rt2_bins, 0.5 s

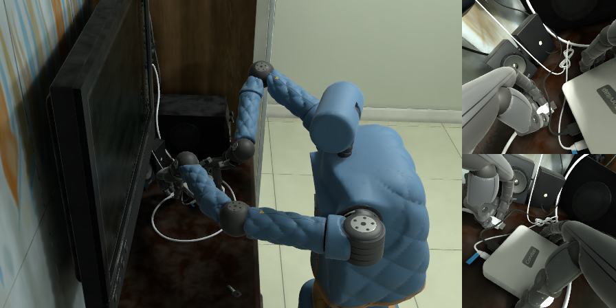R 505 -253 802, 17 14 -98, 65 -76 1, 96, tips 17 -19 120, 30 115 118, 6 111 122, -18 105 121. L 619 -205 809, -4 -5 -100, -70 72 -1, 11, tips 16 -31 123, 25 -60 125, 6 -57 124, -14 -43 56. Camera 456 1276 1988, -1 -82 -57, -100 -1 3

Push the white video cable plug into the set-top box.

0 128 128 128 128 128 128 10 129 164 129 127 107 134 128 115 129 129 122 129 120 121 126 128 128 130 255 128 128 128 128 128 128 128 128 128 128 128 128
